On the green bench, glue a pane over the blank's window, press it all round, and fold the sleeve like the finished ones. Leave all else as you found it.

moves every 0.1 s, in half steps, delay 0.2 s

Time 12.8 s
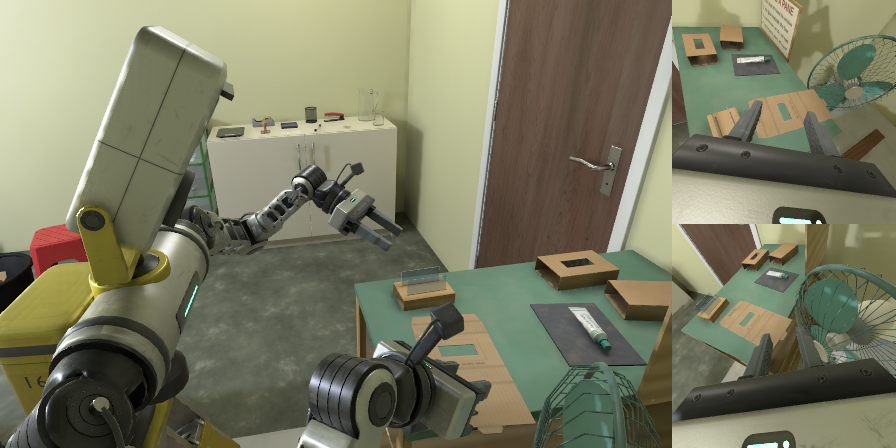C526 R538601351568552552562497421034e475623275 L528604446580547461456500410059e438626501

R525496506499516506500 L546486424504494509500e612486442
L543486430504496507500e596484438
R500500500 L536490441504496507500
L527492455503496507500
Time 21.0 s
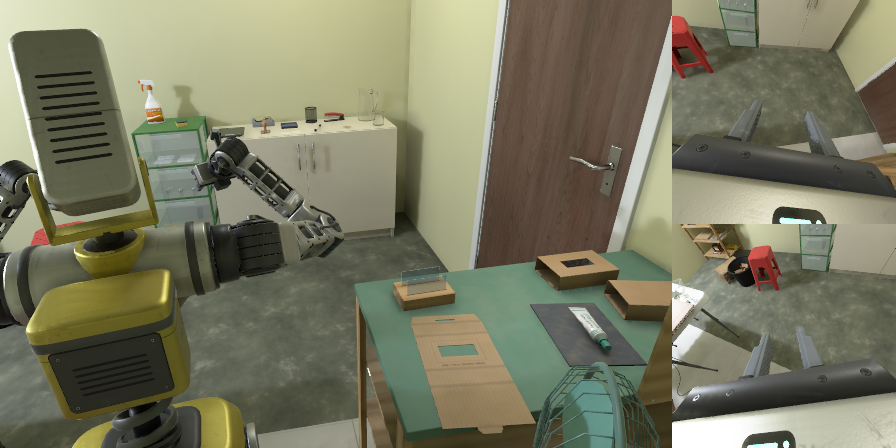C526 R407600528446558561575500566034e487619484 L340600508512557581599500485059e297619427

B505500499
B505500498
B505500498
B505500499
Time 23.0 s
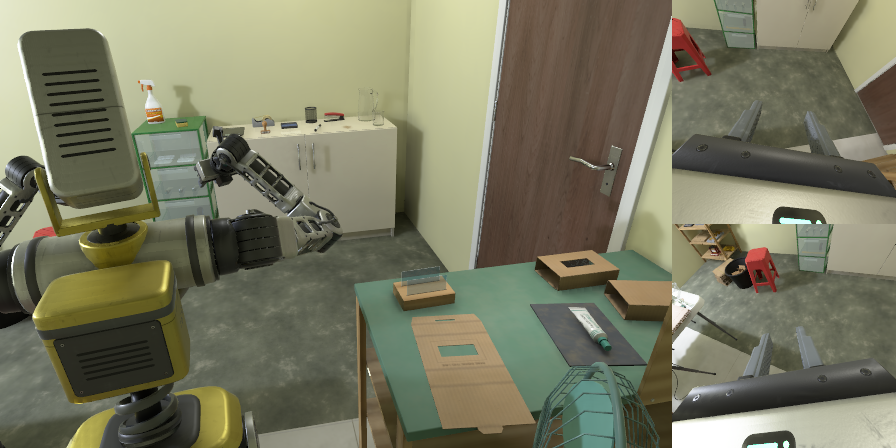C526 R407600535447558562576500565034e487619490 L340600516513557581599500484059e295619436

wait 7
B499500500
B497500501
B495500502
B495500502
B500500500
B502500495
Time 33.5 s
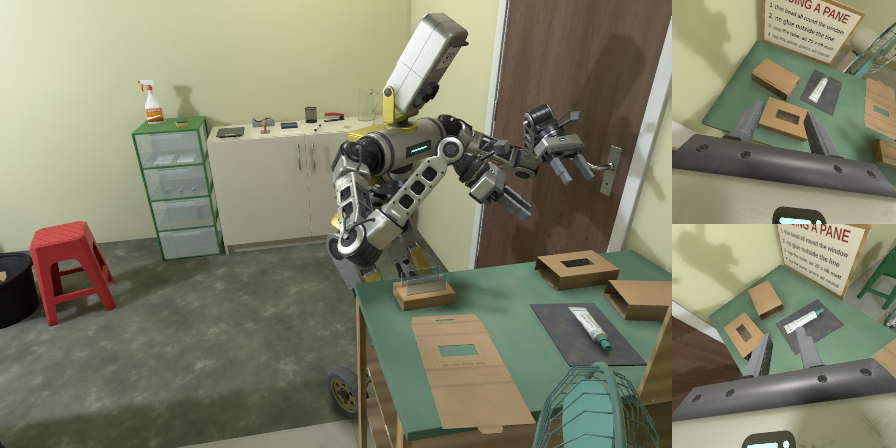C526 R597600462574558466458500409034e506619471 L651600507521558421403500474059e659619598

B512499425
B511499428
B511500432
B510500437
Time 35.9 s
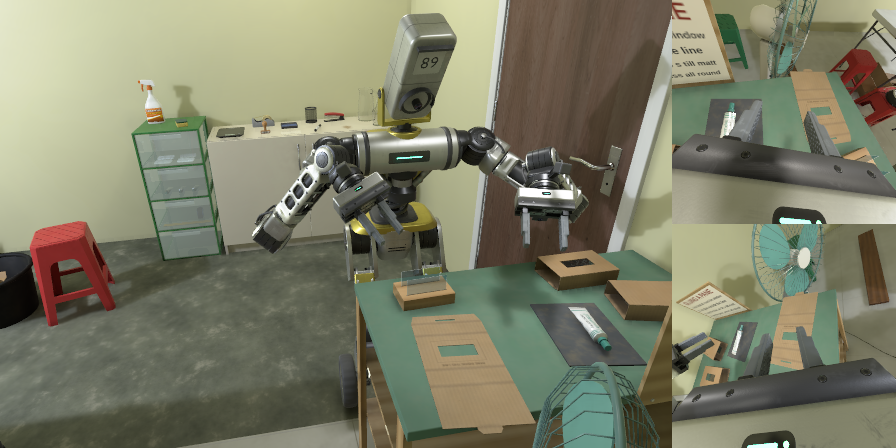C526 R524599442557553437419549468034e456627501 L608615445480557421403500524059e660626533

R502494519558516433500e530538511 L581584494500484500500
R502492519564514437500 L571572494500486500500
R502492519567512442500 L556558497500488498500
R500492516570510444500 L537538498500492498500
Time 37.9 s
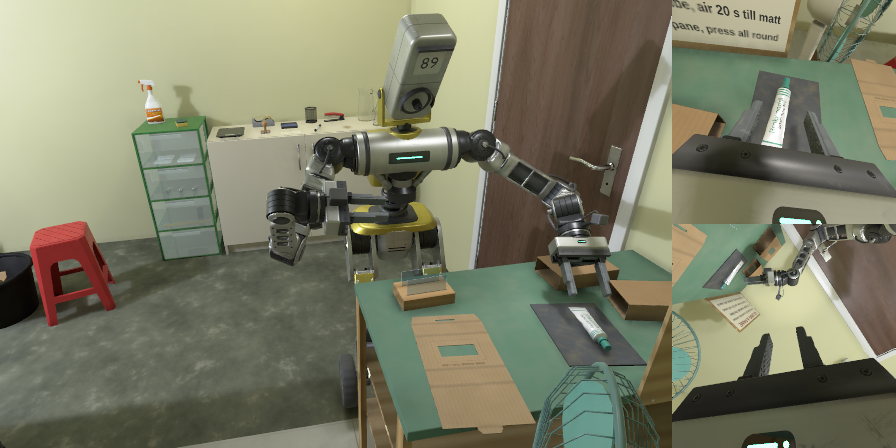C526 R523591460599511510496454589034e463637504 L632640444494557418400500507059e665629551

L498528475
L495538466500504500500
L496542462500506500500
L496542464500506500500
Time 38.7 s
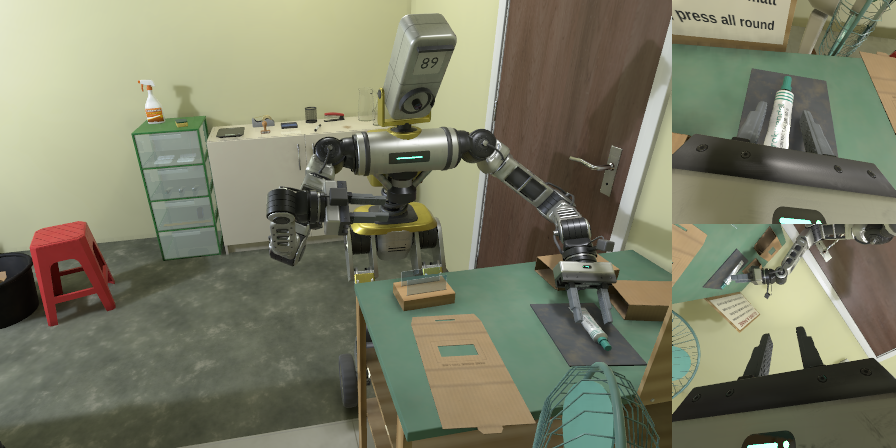C526 R523591460599511510496455589034e463637504 L632652433490558419401500512047e660634545

hold
hold
hold
L500500500500500500497
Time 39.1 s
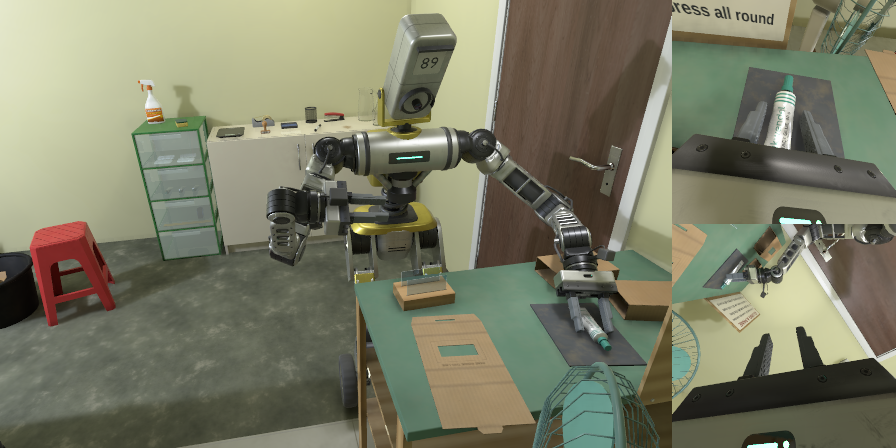C526 R523591460599511510496455589034e463637504 L631655431490557419401500512047e658635543

hold
L500500500500500500497
hold
L500500500500500500497
hold
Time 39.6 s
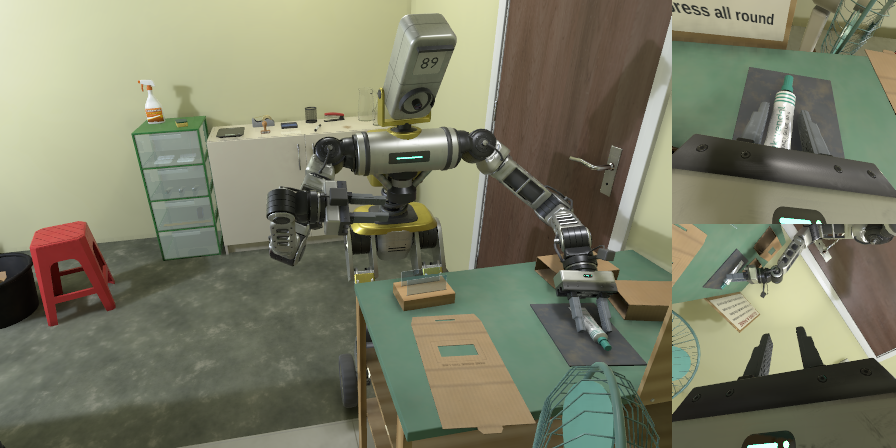C526 R523591460599511510496455589034e463637504 L631655431490558419401500512041e658635543

L500500500500500500497
hold
L500500500500500500497
hold
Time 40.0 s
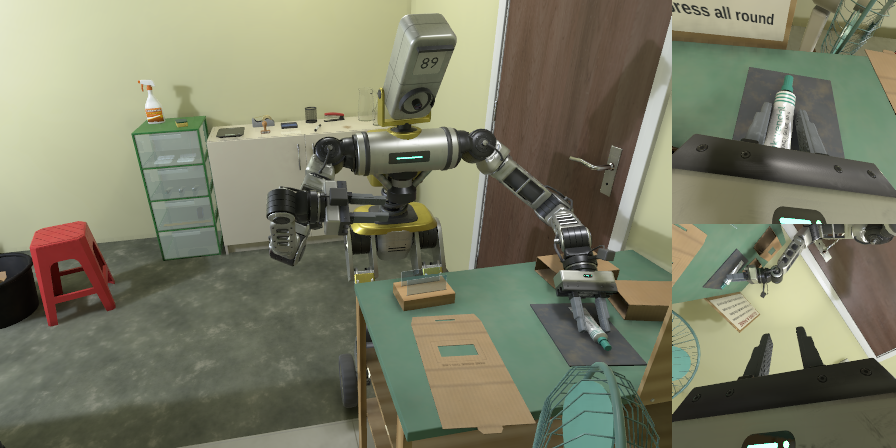C526 R523591460599511510496455589034e463637504 L631655431490558419401500512035e658635543

L500500500500500500497
hold
L500500500500500500497
hold
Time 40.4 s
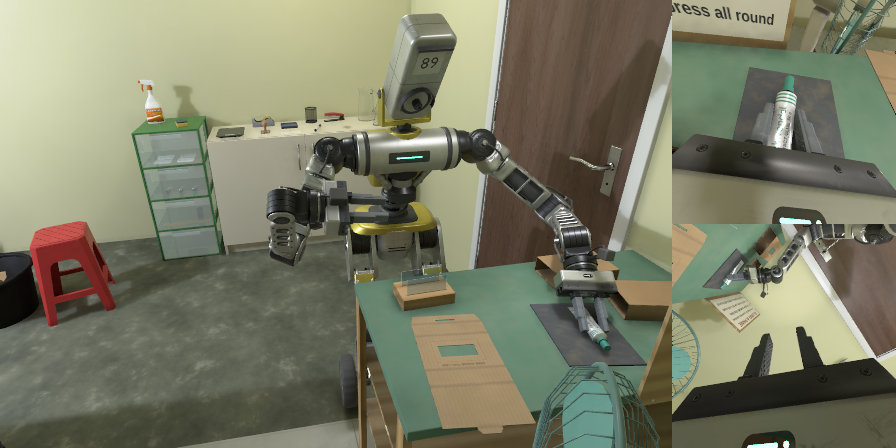C526 R523591460599511510496455589034e463637504 L631655431490557419401500512029e658635543

L500500500500500500497
L500500500500500500497
L500500500500500500497
L500500500500500500497
hold
L500500500500500500497
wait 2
L500482500500500500496
L498464501500502500509
L487446503500508500500
L473440508500514500500
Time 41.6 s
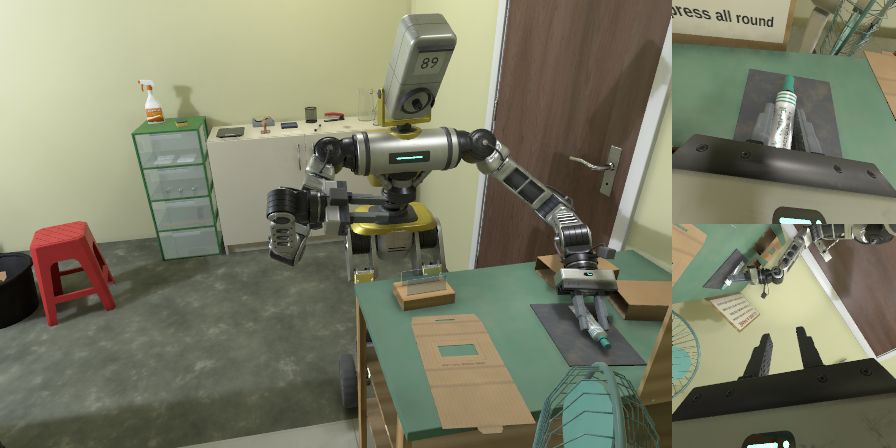C526 R523591460599511510496455589034e463637504 L631652431490557419401500512028e658635543

L453438516500522500500
L433438524500530500500
L417440530500538500500
L406440534500544500500
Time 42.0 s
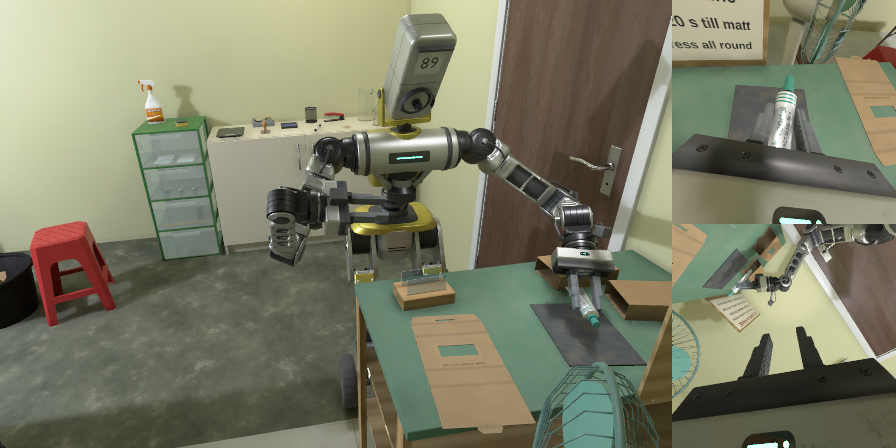C526 R523591460599511510496455589034e463637504 L621638434478558421404500528029e661629540

L401442537500548500500
L399442538500548502500
L401442539500548502500
L403442539500548500500
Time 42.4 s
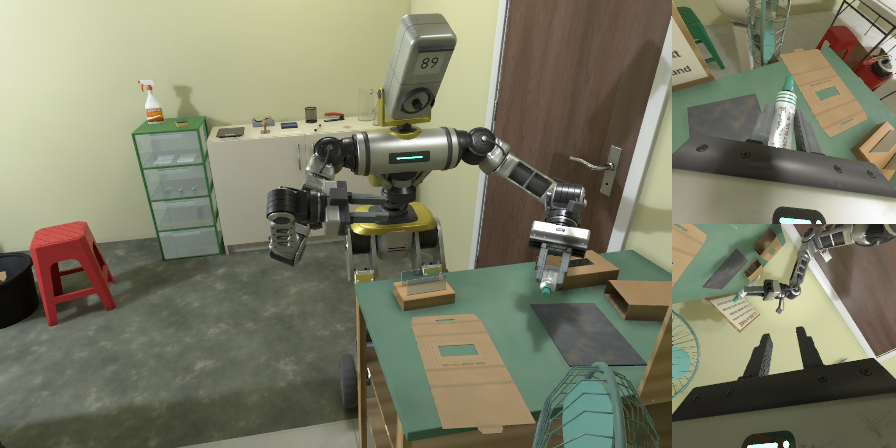C526 R523591460599511510496455589034e463637504 L601625442453557433418500558029e660626534

L405440540500548500500
L405440540500546500500
L405442540500546500500
L407442540500546500500
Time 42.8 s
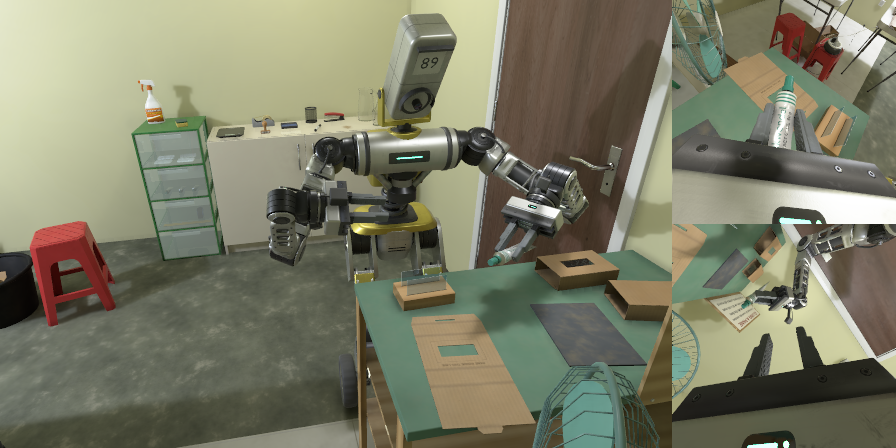C526 R523591460599511510496455589034e463637504 L582614449434558451440500580029e656623525

L409444540500546502500
L413446537500544502500
L427454532500536500500
L445464526500528500500
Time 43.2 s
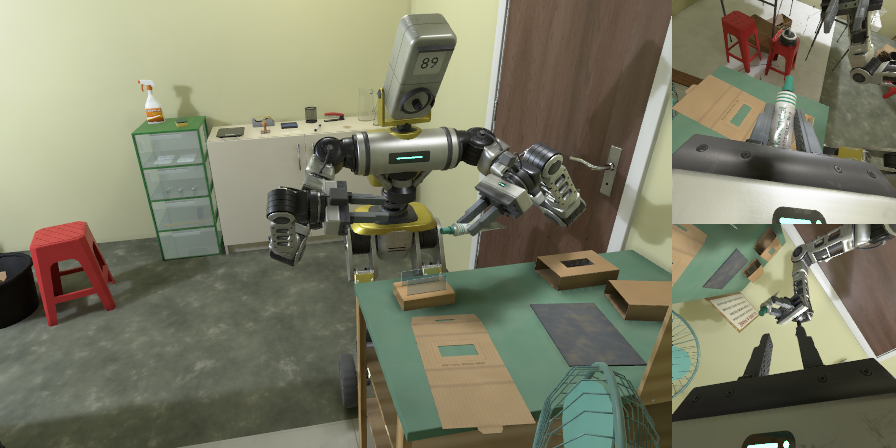C526 R523591460599511510496455589034e463637504 L562602457422557476471500596029e646618511

L465476517500518500500
L482486508500510500500
L491494502
hold
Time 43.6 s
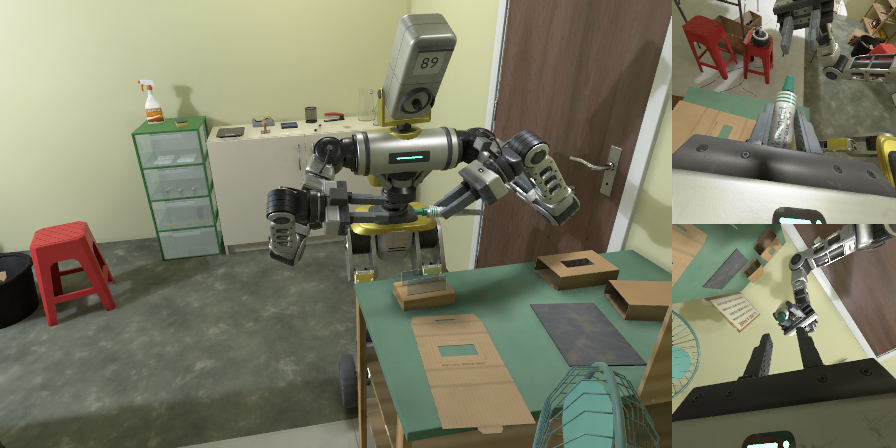C526 R523591460599511510496455589034e463637504 L551595462419558491489500599029e636613502

L500500500
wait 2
R516502502500500498497 L500500500500500500507
R534504504
R548506505500500498497
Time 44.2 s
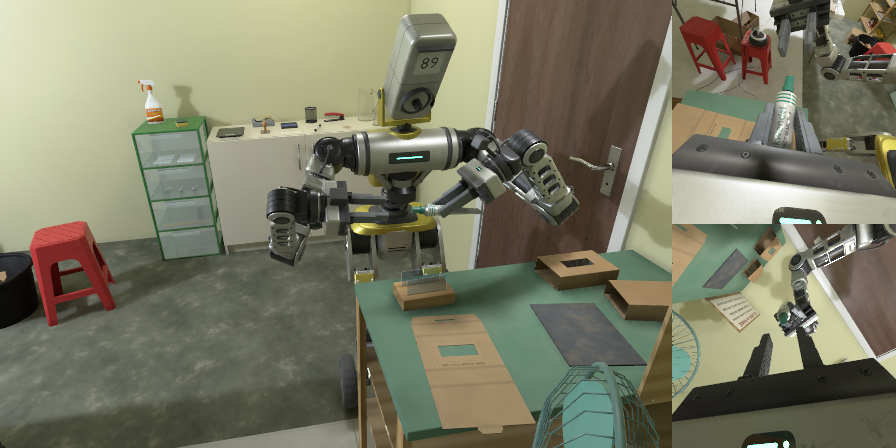C526 R523591460599511510496455589034e463637504 L551595462419558492490500600029e635612502

R551506503
R549506503500500498500
R544506504
R536504504e523510499
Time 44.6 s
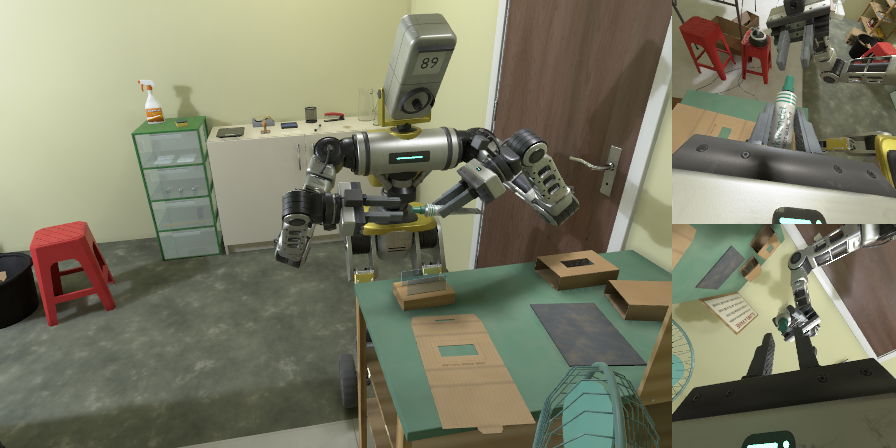C526 R532592460599509510495454589028e466639504 L551595462419558492490500600028e635612502

R526504502
R512502501500500500497
hold
hold
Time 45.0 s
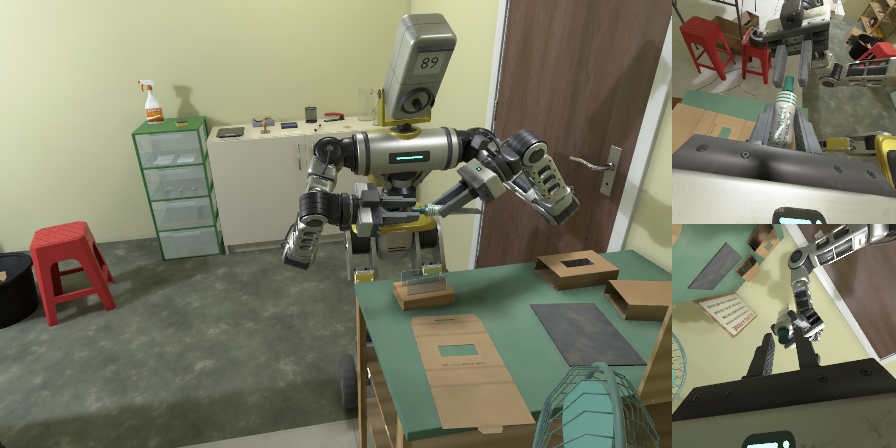C526 R540593461599509510495454589028e471641504 L551595462419558492490500600028e635612502

R500500500
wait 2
R500500500500500500494
hold
R500500500500500500494
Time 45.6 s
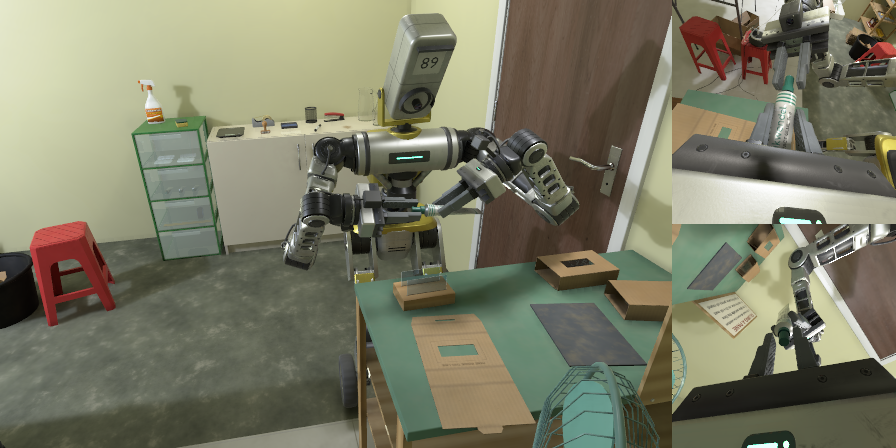C526 R541594461599509510495454589025e471641503 L551595462419558492490500600028e635612502

hold
R500500500500500500496
hold
R500500500500500500496
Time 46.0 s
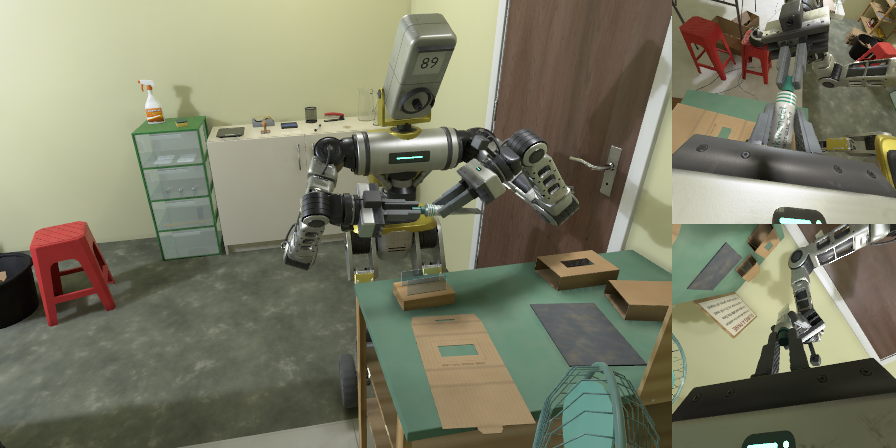C526 R541594461599509510495454589013e471641503 L551595462419558492490500600028e635612502

R500500500500500500504
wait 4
R500500500478498497500
R500500500454496496500
R500500500428494494500
R500500500407492493500e521506499
R500500500397492491500
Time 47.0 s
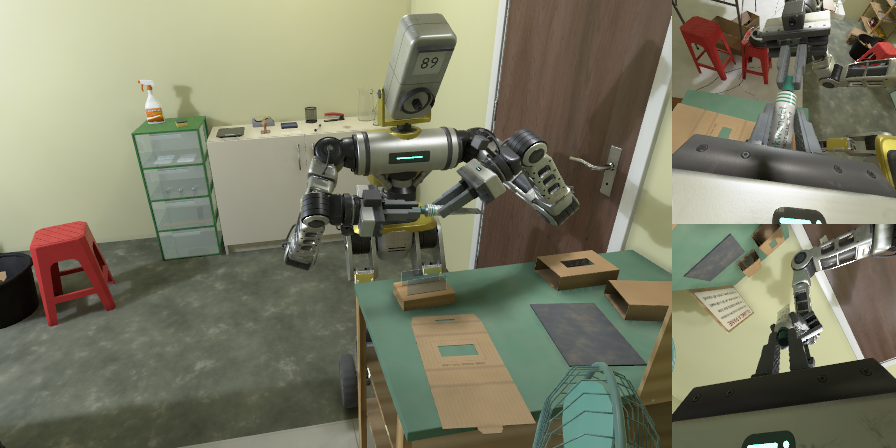C526 R541594461599509510493469595013e471641504 L551595462419558492490500599028e635612502

R500500500396492490500
R500500500395492492500e517504498
R500500500395492492500
R500498500396490490500
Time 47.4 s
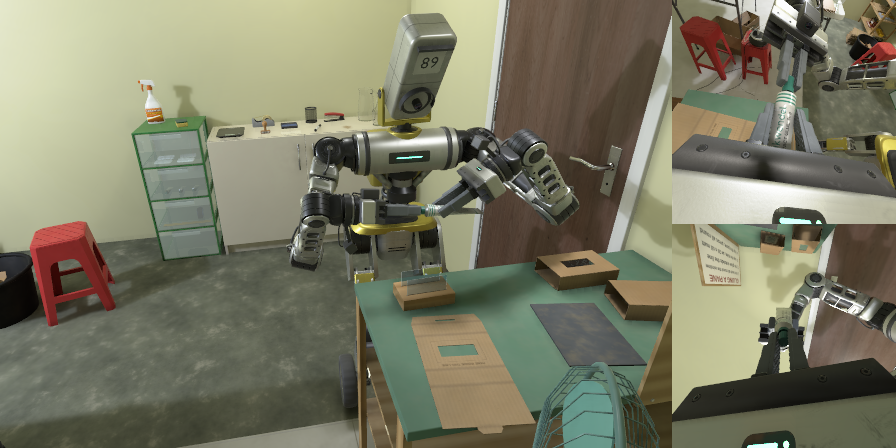C526 R541594461599508510488540591013e475642504 L551595462419558492490500599028e635612502

R500500500396490490500e517504498
R500500500396492490500
R500500500396492490500
R500498500395492492500e516500500
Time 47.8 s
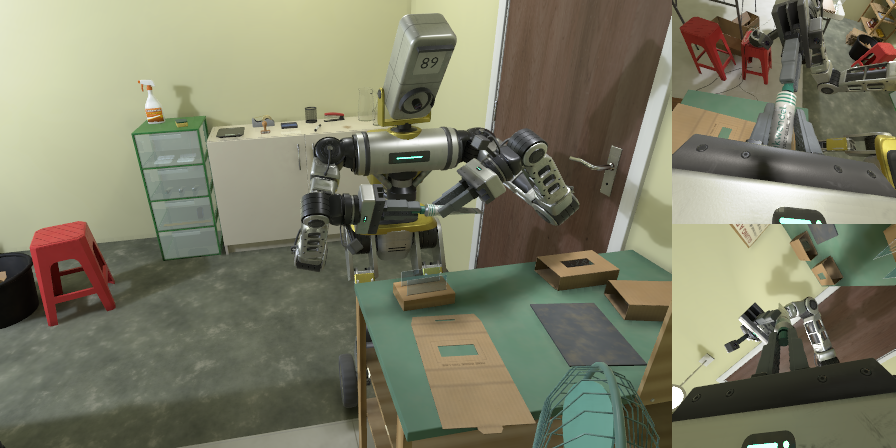C526 R540594461599509510489596526013e479643503 L551595462419558492490500599028e635612502

R500498498395492492500
R500500500396490490500
R500500500396490490500e513504499 L500502500502502500500
R500500500396492490500
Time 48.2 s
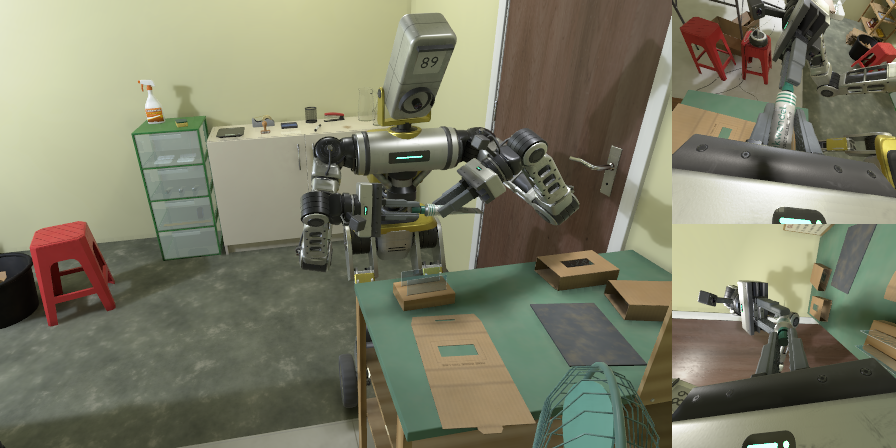C526 R540593461599509509495591460013e481643503 L551595462419558492490500599028e635612502

R500498500396492490500 L500500500500500500500
R500498500396490490500e515500499
R500498500396490490500
R500500500396490490500
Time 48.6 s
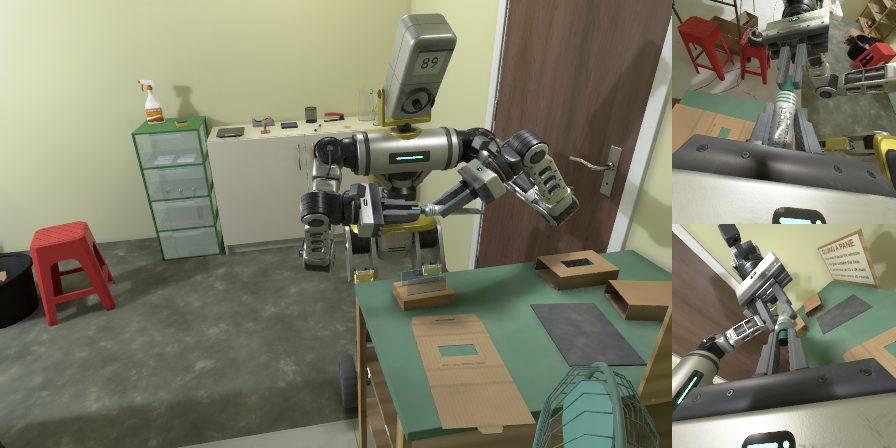C526 R540594461599509509505537407013e483644503 L551595462418557492491500600028e635612502

R500500500396490490500e511502498
R500498500396490490500 L500500500
R500498500396490490500
R500500500396492490500e510500500
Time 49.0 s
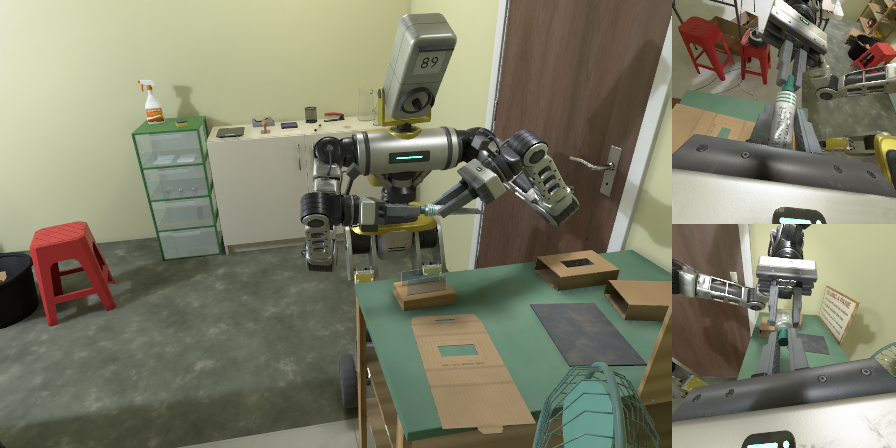C526 R540594461599509510512461409013e486644503 L551595462418557492491500600028e635612502

R500500500396492490500e498500501
R500500500395490492500
R500500502395490492500
R500500500396492490500
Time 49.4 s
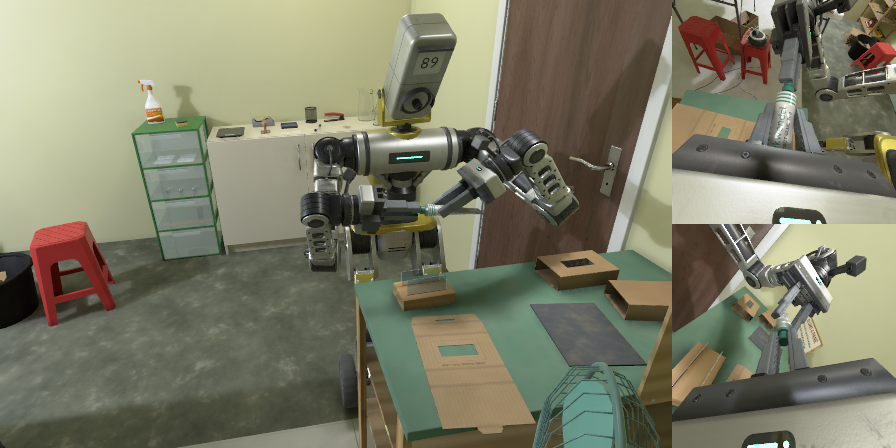C526 R540594461599508509511408463013e486644503 L551595462419558492491500600028e635612502

R500500500403492492500
R500500500439494496500
R500500500478498499500
hold
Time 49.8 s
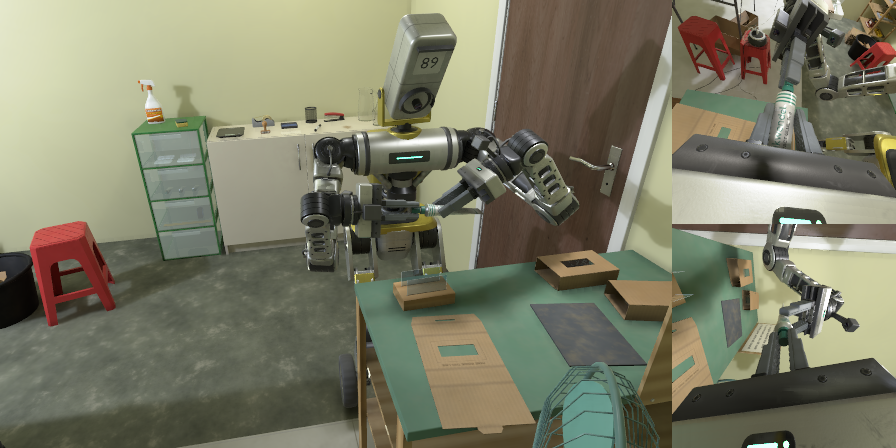C526 R540594461599509509504409542013e486644503 L551595462419558492491500600028e635612502

hold
L500500500512500503509
L500500500526502504500
L500500500536504502500
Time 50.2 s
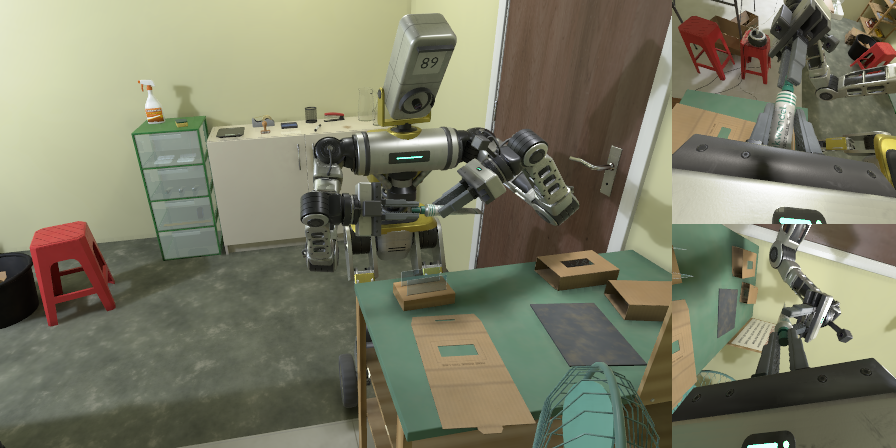C526 R540594461599509509504411546013e486644503 L551595462419558493491499600028e635612501

L500500502543504502509
L500500502549502503500
L500500502550502505500
L500500500550504505509
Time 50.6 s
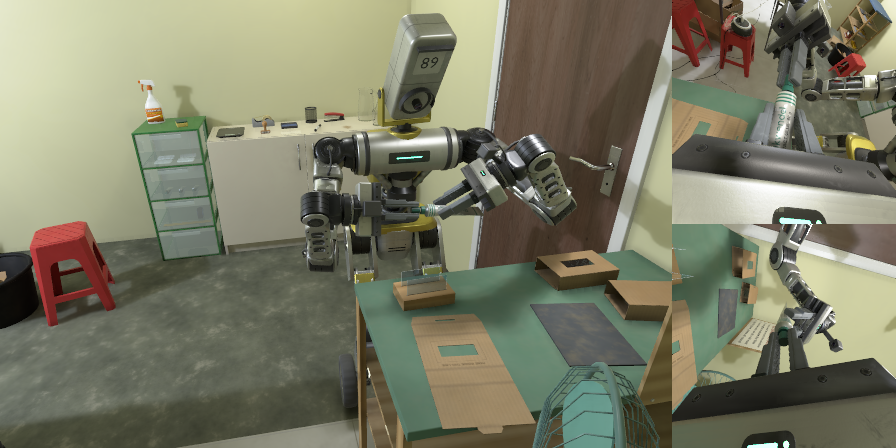C526 R540594461599509509504411546013e486644503 L551595462417555509493475597029e632611500

L500500500549504503500
L504500501543504502500
L510500502534502504500
L516500502524502503500
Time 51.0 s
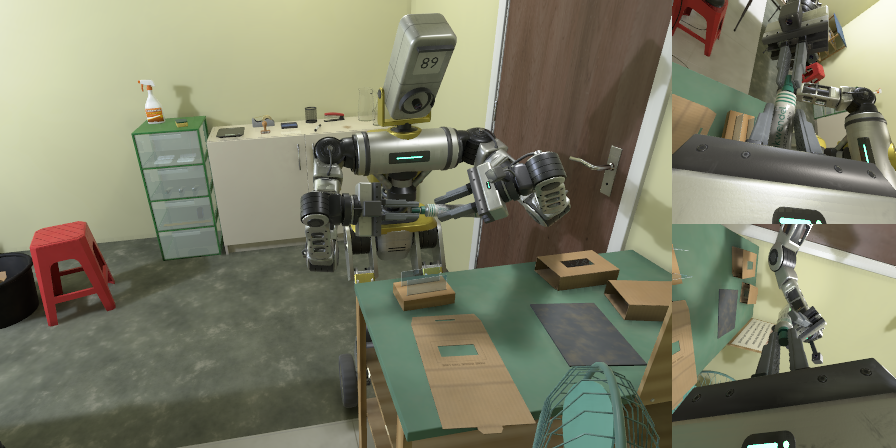C526 R540594461599509509504411546013e486644503 L551595462416545530497441581029e627610498

L520502501514502501500
L520502501506500499500
L518500502
L512500503
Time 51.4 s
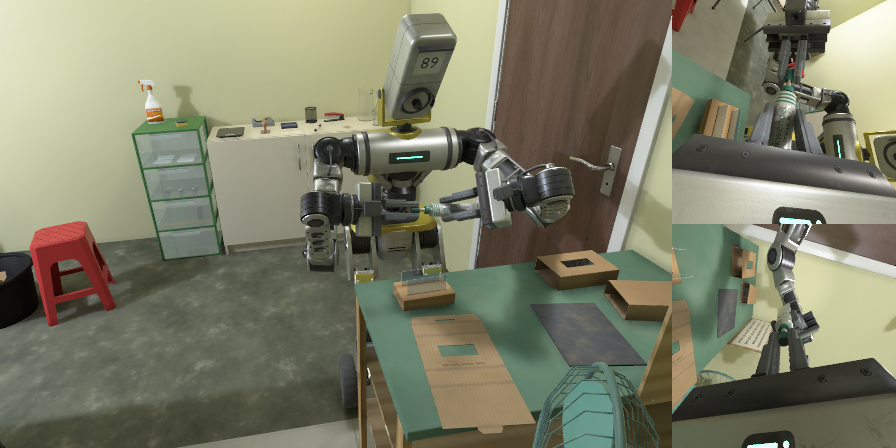C526 R540594461599509509504411546013e486644503 L554595463416536539500427568029e627611498

L506500501
hold
hold
hold
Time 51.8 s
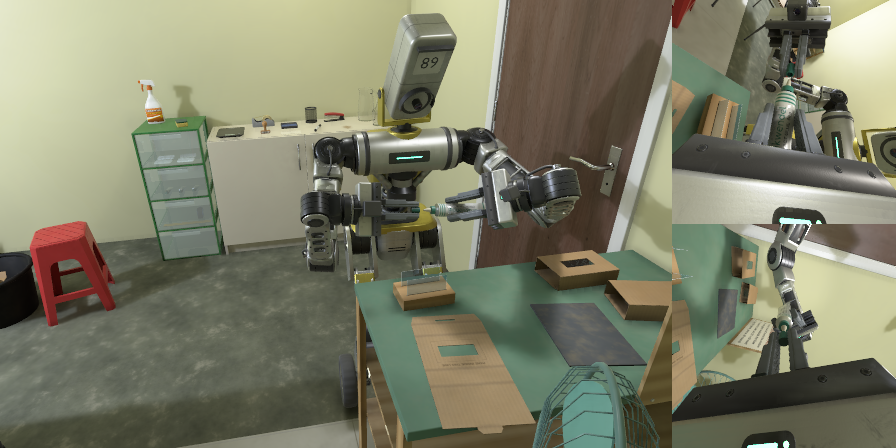C526 R540594461599509509504411546013e486644503 L556595463416536539500426567029e628612498

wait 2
L520512501
L541526501500500498500
L546540494500494492500
L538546488498488483500e525512516
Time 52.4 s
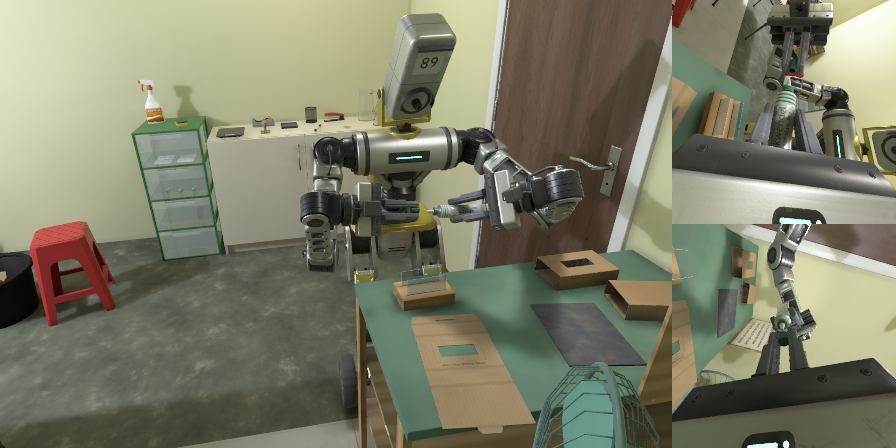C526 R540594461599509509504411546013e486644503 L561598463416537539499426567029e631613500

L519552480496480472500
L503558470496474464500
L488560462494468455500
L479558458493462449500
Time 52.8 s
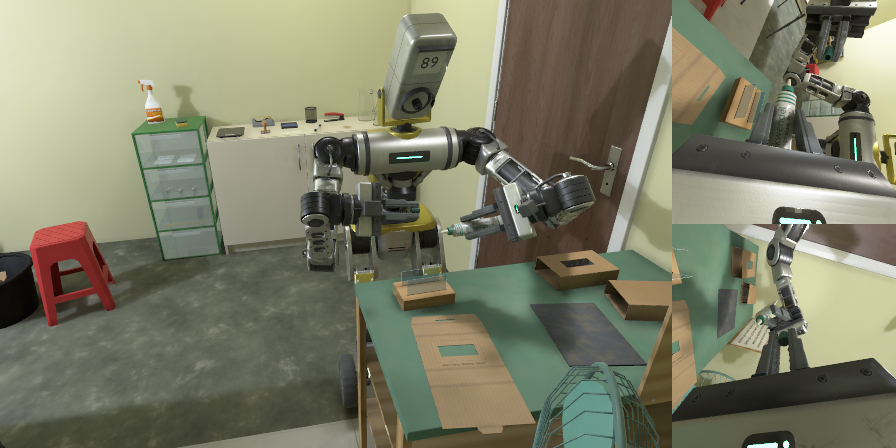C526 R540594461599509509504411546013e486644503 L566607460418550529481429567029e635615502

L475556457494460447500
L477558458493462449500
L479558458493462449500
L481554459493462449500
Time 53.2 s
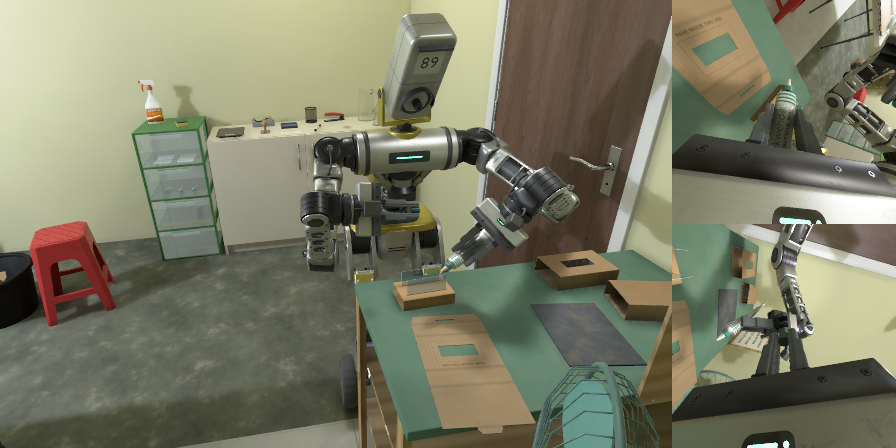C526 R540594461599509509504411546013e486644503 L561620451438578507439446558029e635610501

L480552461493462449500
L482550463493464451500
L487542468493468457500
L491532475495474466500
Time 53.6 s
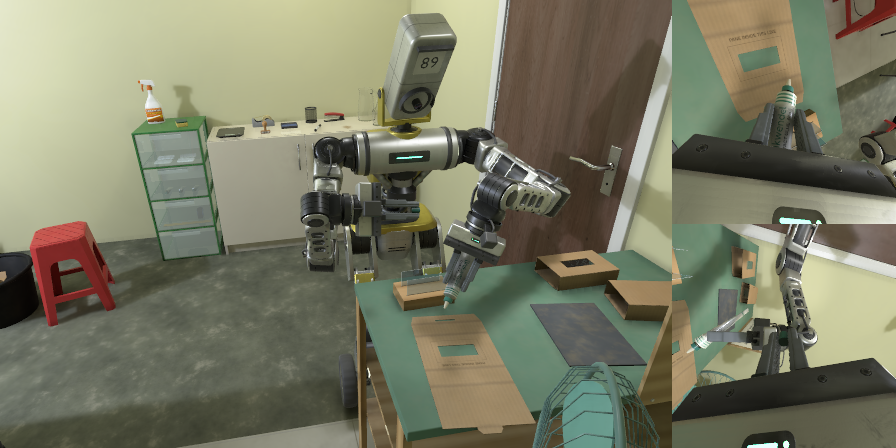C526 R540594461599509509504411546013e486644503 L557632442472595490411477539029e625603495

L493520484497484479500
L496510493498492489500
L499504498499496496500
hold
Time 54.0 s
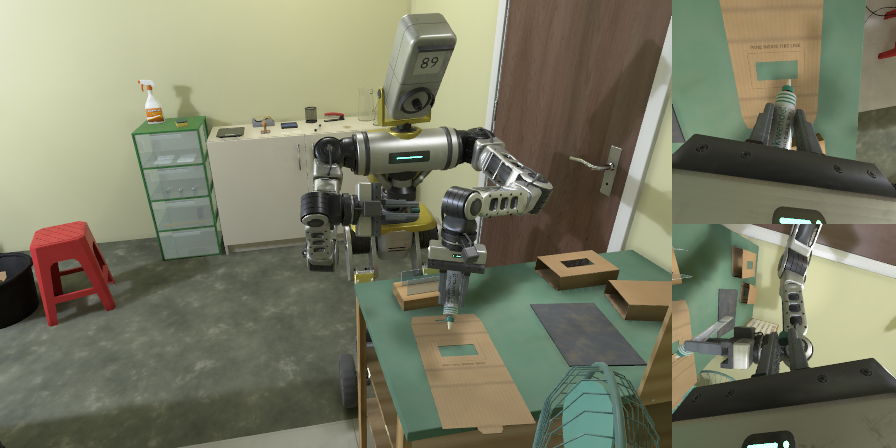C526 R540594461599509509504411546013e486644503 L555638438495599485403499524029e613599492

hold
L500498500
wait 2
L500500500
hold
L500502500
L503510505
L504520507
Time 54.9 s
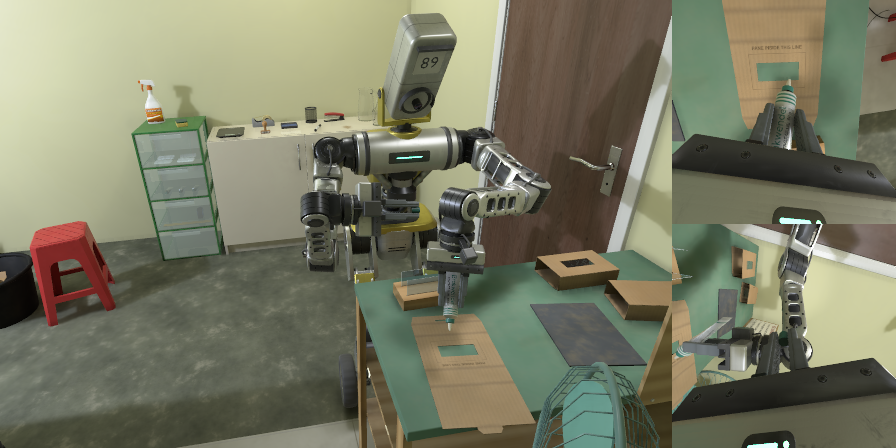C526 R540594461599509509504411546013e486644503 L555639437496599484403500522029e611599491

L506526510
L506528510
L506526508
L504524507
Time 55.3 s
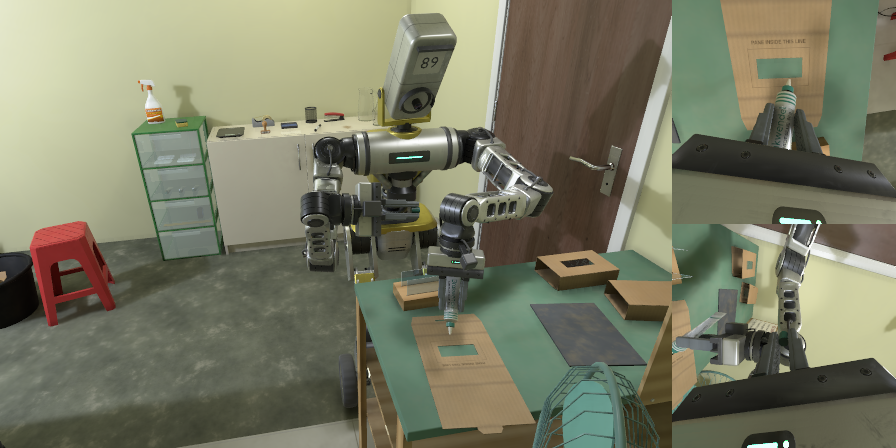C526 R540594461599509509504411546013e486644503 L556643439496599484403500523029e613601492

L501520504
L501514502
hold
L500502500
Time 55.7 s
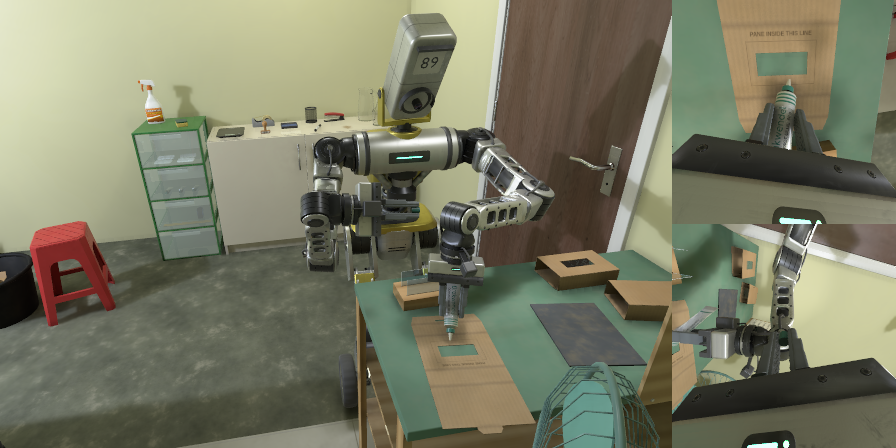C526 R540594461599509509504411546013e486644503 L557648440496599484403500522029e615604493

hold
hold
L500500500500500500507
hold
L494498501
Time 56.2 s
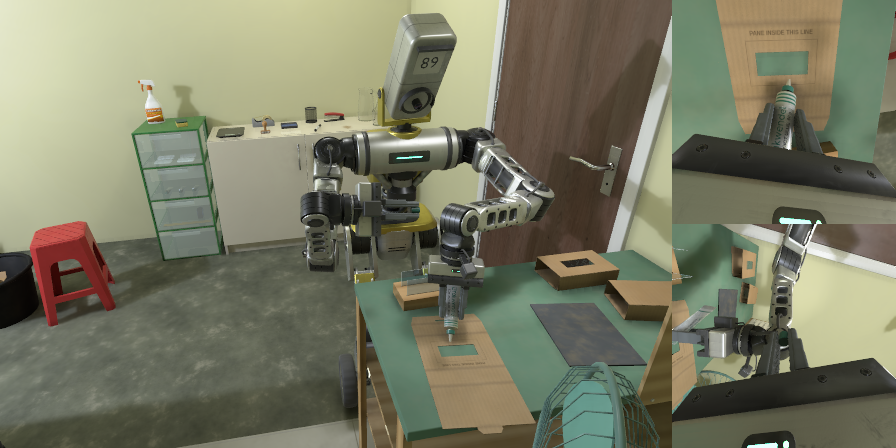C526 R540594461599509509504411546013e486644503 L557649440496599484403500522029e615605493

L490498500
L486498499500500500507
L486500499
L487500501
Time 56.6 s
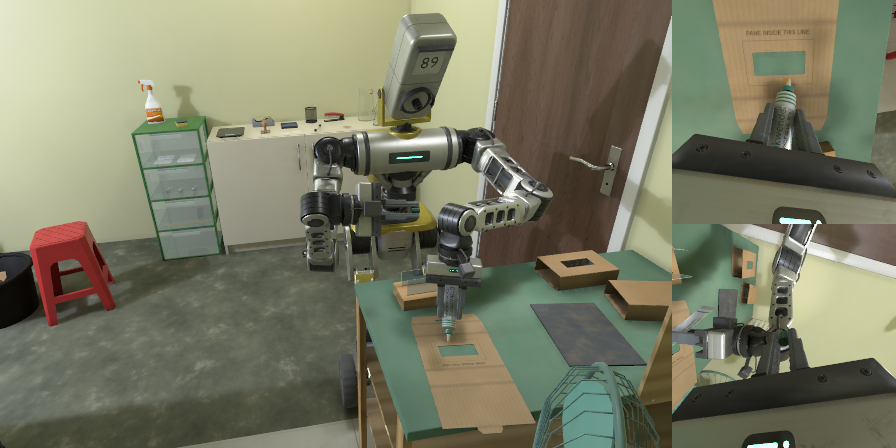C526 R540594461599509509504411546013e486644503 L555648440496599485403500522028e613604493

L487500501
L486500499
L486498499
L488498499
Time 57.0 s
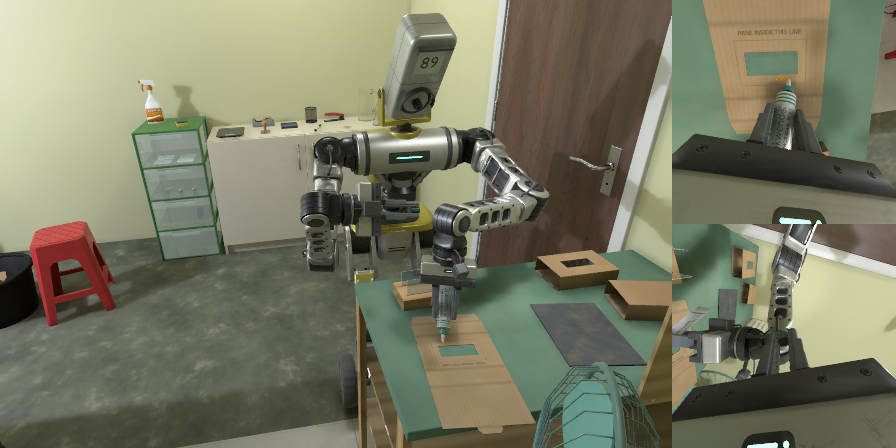C526 R540594461599509509504411546013e486644503 L553649440496599485403500523028e612604492

L487500501
L485500501
L485500501
L493498494
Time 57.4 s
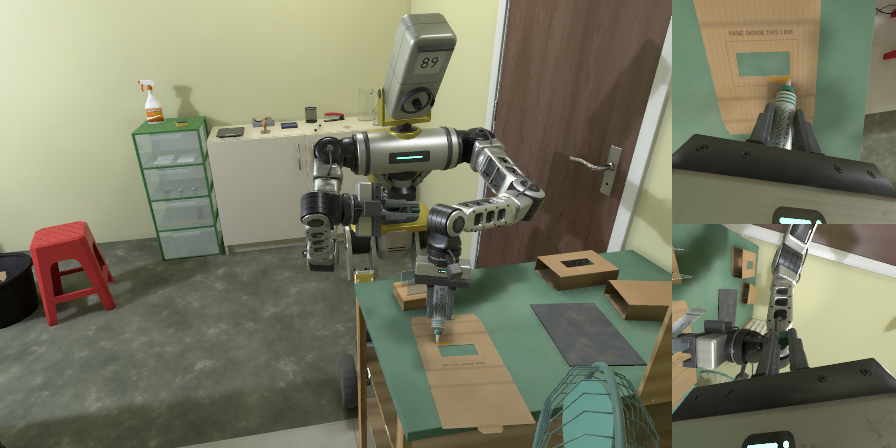C526 R540594461599509509504411546013e486644503 L550649440496599485403500523028e609604492

L499498487
L502500484
L501500486
L501500486
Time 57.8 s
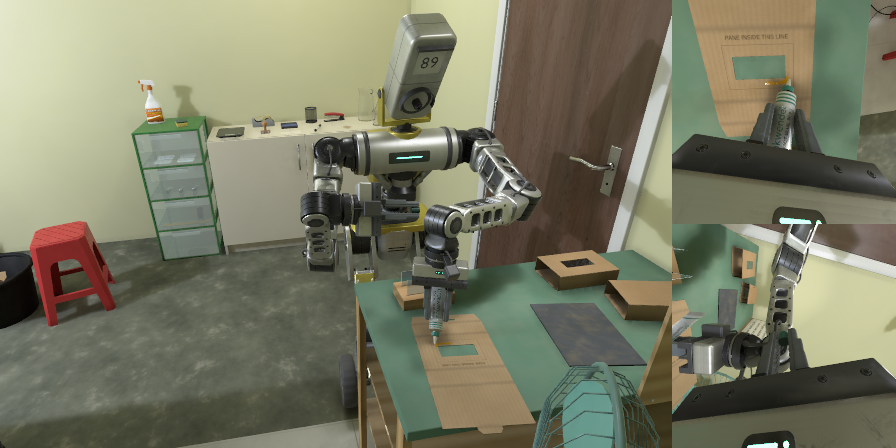C526 R540594461599509509504411546013e486644503 L548648438496599485403500522028e607603492

L499500487
L499500487
L501498486
L501498486
